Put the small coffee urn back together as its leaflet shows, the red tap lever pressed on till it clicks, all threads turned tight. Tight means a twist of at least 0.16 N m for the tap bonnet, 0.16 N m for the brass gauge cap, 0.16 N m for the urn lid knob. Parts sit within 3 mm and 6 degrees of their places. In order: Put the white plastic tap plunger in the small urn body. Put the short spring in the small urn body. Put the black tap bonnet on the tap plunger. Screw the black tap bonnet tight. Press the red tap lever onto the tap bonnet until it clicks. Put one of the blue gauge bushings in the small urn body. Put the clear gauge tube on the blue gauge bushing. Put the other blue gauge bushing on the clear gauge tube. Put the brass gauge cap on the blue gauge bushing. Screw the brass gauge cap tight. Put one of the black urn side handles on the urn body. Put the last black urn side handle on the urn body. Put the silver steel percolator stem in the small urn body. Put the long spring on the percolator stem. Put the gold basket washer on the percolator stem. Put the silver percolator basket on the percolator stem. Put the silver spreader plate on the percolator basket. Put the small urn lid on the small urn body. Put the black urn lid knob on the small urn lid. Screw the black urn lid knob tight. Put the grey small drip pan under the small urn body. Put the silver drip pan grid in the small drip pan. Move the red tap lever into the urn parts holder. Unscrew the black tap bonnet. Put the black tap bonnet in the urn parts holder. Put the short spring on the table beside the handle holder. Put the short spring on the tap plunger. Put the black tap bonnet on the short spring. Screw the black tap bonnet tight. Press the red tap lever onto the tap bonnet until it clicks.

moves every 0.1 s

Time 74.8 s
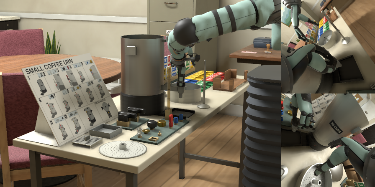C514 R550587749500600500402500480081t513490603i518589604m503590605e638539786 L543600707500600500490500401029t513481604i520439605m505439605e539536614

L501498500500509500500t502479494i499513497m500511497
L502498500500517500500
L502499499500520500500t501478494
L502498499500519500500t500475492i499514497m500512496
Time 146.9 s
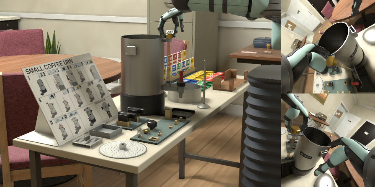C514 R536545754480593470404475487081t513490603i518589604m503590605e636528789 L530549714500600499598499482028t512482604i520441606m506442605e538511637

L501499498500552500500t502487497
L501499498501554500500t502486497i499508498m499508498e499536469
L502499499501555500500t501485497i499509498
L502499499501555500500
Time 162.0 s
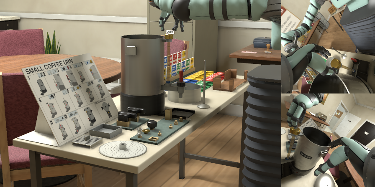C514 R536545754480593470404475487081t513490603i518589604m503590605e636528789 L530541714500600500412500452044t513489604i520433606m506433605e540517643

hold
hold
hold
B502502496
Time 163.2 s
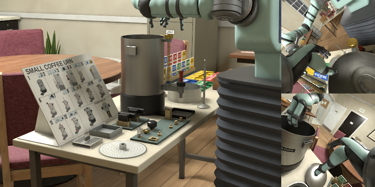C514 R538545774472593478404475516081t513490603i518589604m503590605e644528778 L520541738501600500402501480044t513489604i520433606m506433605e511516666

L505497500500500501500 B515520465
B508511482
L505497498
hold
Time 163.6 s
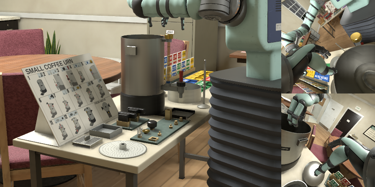C514 R539545777471593479405475521081t513490603i518589604m503590605e646527775 L519541742500600500401500485044t513489604i520433606m506433605e505516672

hold
hold
hold
hold
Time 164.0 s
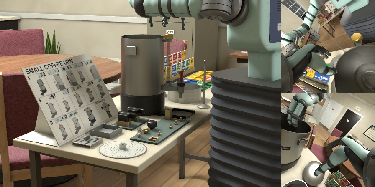C514 R539545777471593479405475521081t513490603i518589604m503590605e645528775 L520541742500600500401500485044t513489604i520433606m506433605e505516672

hold
hold
hold
R502499496 L501498496m500499500
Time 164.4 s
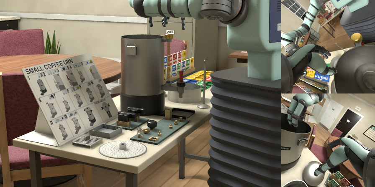C514 R540545777471593479405475521081t513490603i518589604m503590605e645527775 L520541742500600500401500485044t513489604i520433606m506433605e505516672

R504501486501499499500 L498499484t500504500i500496500m500496500
R506504474503498497500 L495499470
R509506462504498495500 L493499457
R512508453504497495500 L492500447
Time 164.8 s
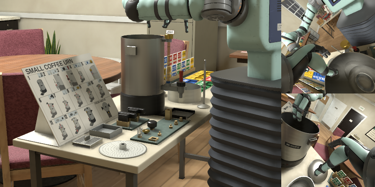C514 R543548765476595483404479517081t513490603i518589604m503590605e648527776 L517541728499600501401499485051t513493604i520429606m506429605e498520661

R514509449504497495500 L491504445500501499500
R514509450505497494500 L489508446499503499500
R514509451505496493500 L488515450498505499500
R514510451504496494500 L487523454499506499500
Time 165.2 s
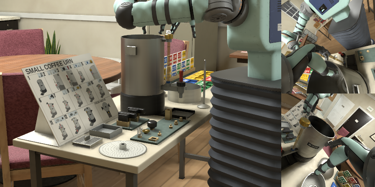C514 R549553743485598489402486511081t513490603i518589604m503590605e646526776 L512546705500600501401500490051t513493604i520429606m506429605e490524639

R513510451504497494500 L485530459499508500500
R512510451504497494500 L484536463499509500500
R509512450504497494500 L484541469499510500500
R505514450504497494500 L484544474499511500500e506524485
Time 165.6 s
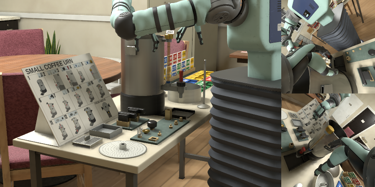C514 R554559721493600495400494507081t513490603i518589604m503590605e635525774 L504564690500600501400500504052t513493604i520429606m506429605e490532624

R498516452503497495500 L484545478499512500500e507525490
R491518454503497496500 L484545479499512500500e507523492
R484520458502498497500 L485546479500511501500
R478521461501499498500 L485546480500511501500
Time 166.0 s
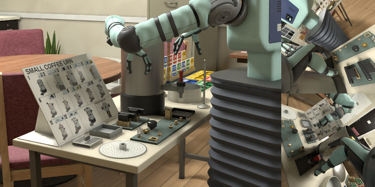C514 R548568702500600499400500503081t513490603i518589604m503590605e614528766 L497585681501600501402500521052t513493604i520429606m506429605e493543619

R473521466501499499500e465519470 L485545480500512501500e507515497
R470521471 L485545480500512501500
R475517479 L485545480500511501500
R482512486 L486543481500511501500e509517503
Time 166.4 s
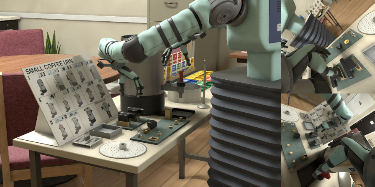C514 R536577690501600500400501503081t513490603i518589604m503590605e601535753 L489606672501600500407501538052t513493604i520429606m506429605e497551618

R491505493 L489535485500509501500
L492524489500506502500
L497512494500504502500
hold
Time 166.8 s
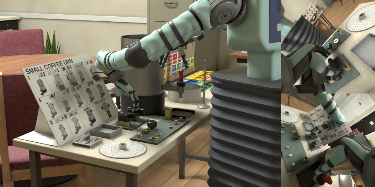C514 R534578689500600500400500502081t513490603i518589604m503590605e599536751 L486616668500600500411500546052t513493604i520429606m506429605e500556619

hold
hold
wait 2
R501499501 L501498501
L502498502
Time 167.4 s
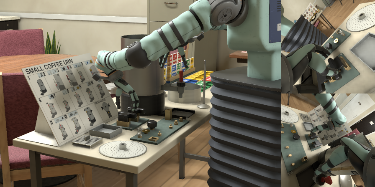C514 R534578689500600500400500502081t513490603i518589604m503590605e599537751 L486616668500600500411500546052t513493604i520429606m506429605e500556619

R501498501
hold
hold
L498504497500501500500
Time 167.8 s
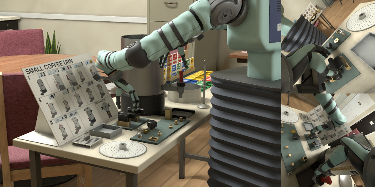C514 R534578689500600500400500502081t513490603i518589604m503590605e600537751 L486616668500600500411500546052t513493604i520429606m506429605e500556620

L495510495
L497513497499501500500
L500513499
L502508500
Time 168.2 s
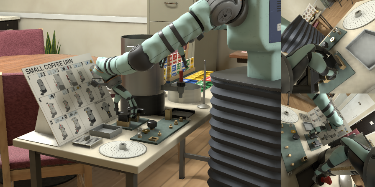C514 R534578689500600500400500502081t513490603i518589604m503590605e600537751 L484622667501600499412501547052t513493604i520429606m506429605e502559622

hold
hold
L501498500t500496500i500502500m500503500
Lt500494500i500504500m500505500
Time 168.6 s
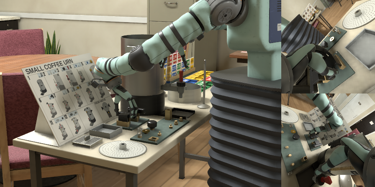C514 R534578689500600500400500502081t513490603i518589604m503590605e600537751 L485623667500600500412501547049t513491604i520430606m506430605e502559622

Li500505500m500505500
Lt500495500i500505500m500505500
Lt500496500i500505500m500505500
Lt500496500i500505500m500505500
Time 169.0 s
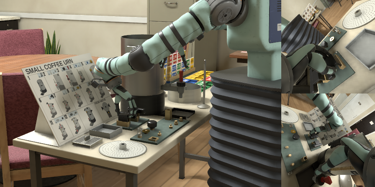C514 R534578689500600500400500502081t513490603i518589604m503590605e600537751 L485623667500600500412500547038t513486604i520435606m506435605e502559622

Lt499500500i500503500m500505500
Lt500498500m499501500
Lt500490499i499504499m499504499
Lt501483497i499507499m499506498
Lt501481496i499508498m500508497
Lt502481496i499510498m500509497
Lt501487498i500507499m500507499
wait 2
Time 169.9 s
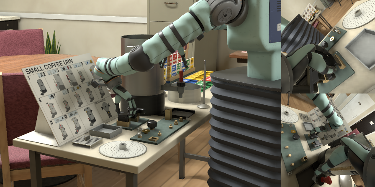C514 R534578689500600500400500502081t513490603i518589604m503590605e600537751 L484622667500600500412500547035t513485605i520437605m506437606e502559622

L501484500
L501470500500498500500
L501463503500490500500t501486497i499507499m499507498
L502461507500481500500t501484496i499508498m499508497
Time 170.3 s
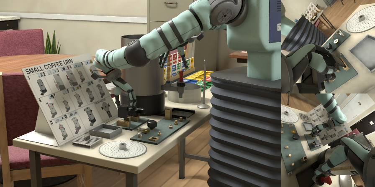C514 R534578689500600500400500502081t513490603i518589604m503590605e600537751 L484612668500600500409500541035t513485605i520437605m506437606e498553619

L503466510500474499500t501482496i499509498m499509497
L502471511500470499500t501481496i499510498
L502473512500469500500
L502473512501468500500
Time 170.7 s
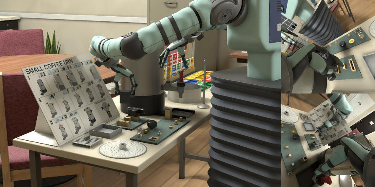C514 R534578689500600500400500502081t513490603i518589604m503590605e600537751 L485599673500600499400500500035t513485604i520438605m505438605e496547613

L502473512501468499500e501497484
L502474512500468499500
L503474511500468500500
L502473512501468500500
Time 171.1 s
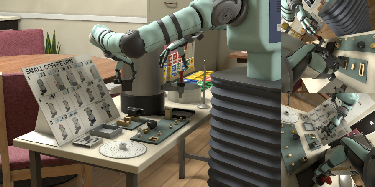C514 R534578689500600500400500502081t513490603i518589604m503590605e600537751 L485588678500600499412500452035t513485604i520438605m505438605e496544605

L502474512501468500500
L502474511501468500500
L503474512501469500500
L503474512501469500500
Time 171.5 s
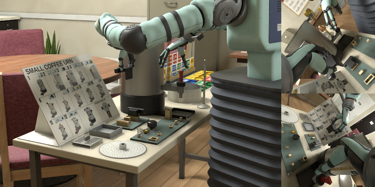C514 R534578689500600500400500502081t513490603i518589604m503590605e600537751 L486578683500600500445500417035t513485604i520438605m505438605e496539598

L502474512501468500500
L502474512501468500500
L503474512501469500500e497484498
L503473512501469500500e496485502
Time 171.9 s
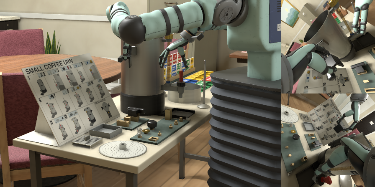C514 R534578689500600500400500502081t513490603i518589604m503590605e600537751 L486567689500600500490500400035t513485604i520438605m505438605e495532595

L503474511500469500500e494483507
L503474512500468500500e493484511
L502474512501468500500
L503474512501469500500
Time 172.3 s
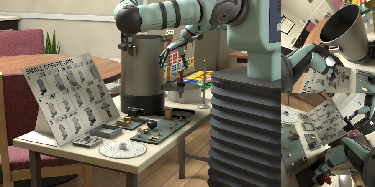C514 R534578689500600500400500502081t513490603i518589604m503590605e600536751 L487556694500600500538500408035t513485604i520438605m505438605e492524599

L503474512501469500500
L503474512500468500500
L503475513500468500500
L503480513500471500500
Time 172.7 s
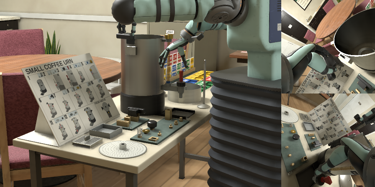C514 R534578689500600500400500502081t513490603i518589604m503590605e600536751 L487545699500600501577500436035t513485604i520438605m505438605e488516613

L505497511500480500500
L505512508500490500500
L504510503
L502502500t501484497i499508499m500507498
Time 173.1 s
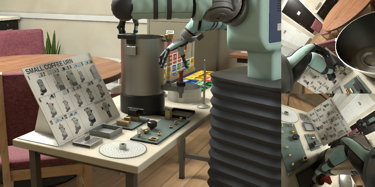C514 R534578689500600500400500502081t513490603i518589604m503590605e599536751 L488547703500600500588500452035t513485604i520438605m505438605e488515621

Lt501487497i499506499m500506498
hold
L503499501i500507499
L503503502498501502500t500486498
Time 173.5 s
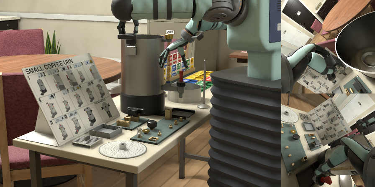C514 R534578689500600500400500502081t513490603i518589604m503590605e600536751 L488548703500600500588500452035t513485604i519437605m505438605e488516621

L503507503496501503500
L503508503497501502500
L502509501
L502514500500500500500
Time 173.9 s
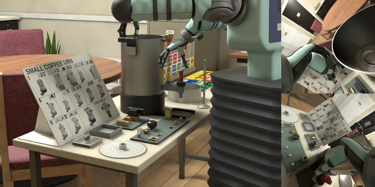C514 R534578689500600500400500502081t513490603i518589604m503590605e600536751 L489552704497600496587501451035t512485604i520437605m505438605e488518623

L502516499
L502510499
hold
hold
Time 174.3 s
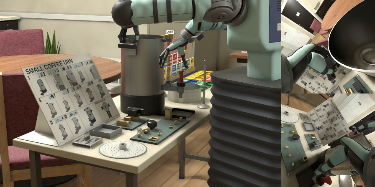C514 R534578689500600500400500502081t513490603i518589604m503590605e600536751 L489557704497600497587501451035t512485604i520437605m505437605e488521623

hold
Lt501493499i500503499m500503499
Lt500501500i500501500m500501500
Li500499500m500499500
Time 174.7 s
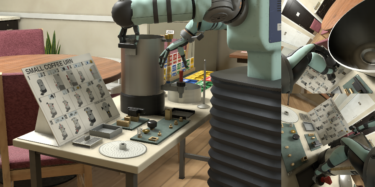C514 R534578689500600500400500502081t513490603i518589604m503590605e600536751 L489557704497600497587501451037t512486604i520437605m506437605e488521623

Lt500502500i500498500m500498500
Lt500502500i500498500m500498500
Lt500503500i500497500m500497500
Lt500506500i500493500m500493500
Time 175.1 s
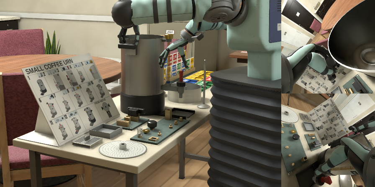C514 R534578689500600500400500502081t513490603i518589604m503590605e600536751 L489557704497600497587501451042t512489605i520434605m506435605e488521623

Li500494500
hold
hold
R507498504 L502492500t501500500
